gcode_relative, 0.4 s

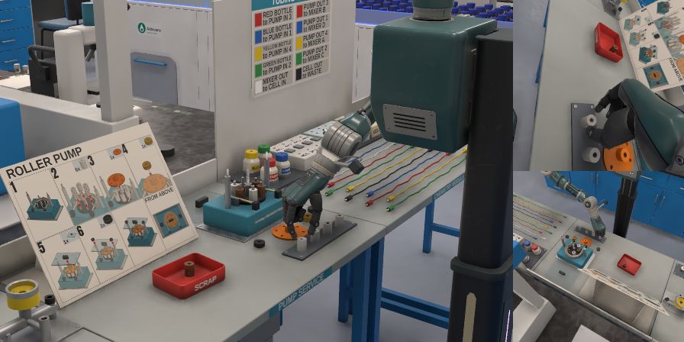R 335 -19 53, -1 -1 -100, 50 86 -1, 15, tips 16 26 124, 15 68 126, 7 43 74, -10 41 66, -21 39 59. Base. Camera -528 1342 768, 55 -76 -33, -81 -59 0

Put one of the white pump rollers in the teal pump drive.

G91 G1 X0.7 Y-0.4 Z-13.8 A0.0 B0.0 C0.0 S15.0
